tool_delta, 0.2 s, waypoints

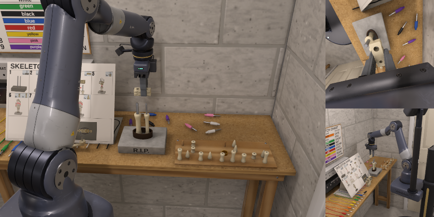R -69 467 933, 0 100 0, 7 0 100, 21. Base. Camera 674, 0 50 87, 100 1 0

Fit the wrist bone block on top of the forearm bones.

R500495502500500500479 B500500500
